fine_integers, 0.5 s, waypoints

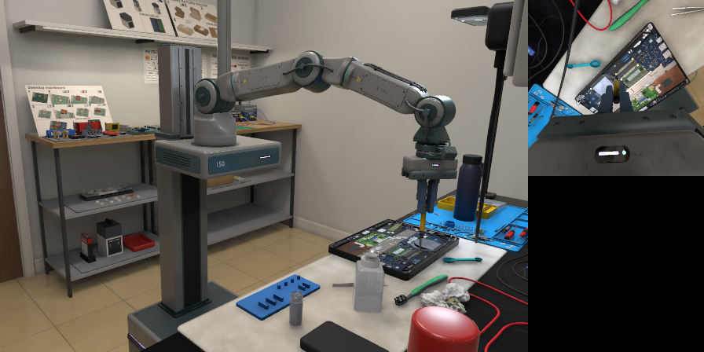R 775 66 130, 2 0 -100, -62 -78 -1, 10. Base. Camera 1150 -847 409, -69 69 -23, 70 71 2
77463,6571,13029,-29586,10275,-234,1039,0,0,0

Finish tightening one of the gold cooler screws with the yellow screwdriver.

77008,6245,12608,-19972,23988,-107,0,5,0,10
